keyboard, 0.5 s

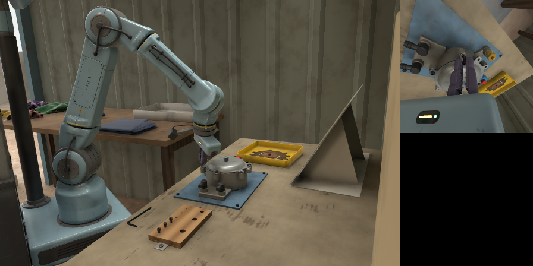R -6 307 921, -10 97 24, -37 -26 89, 6. Base. Camera 405, -1 24 97, 100 4 0

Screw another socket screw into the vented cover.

> d2 f4 s2 x6
